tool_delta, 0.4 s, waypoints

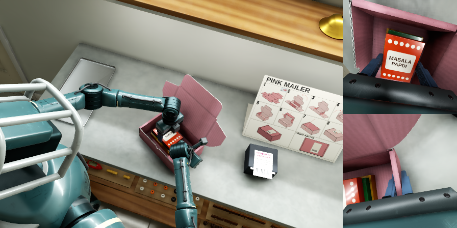R 178 1148 542, 37 87 33, 67 0 -74, 10. L 67 1127 634, -1 100 1, 76 0 65, 78. Base. Camera 1186, 6 84 55, 100 -7 0

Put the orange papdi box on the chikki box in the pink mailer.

R500500499500500500540 L500500500500500500515 B500500500
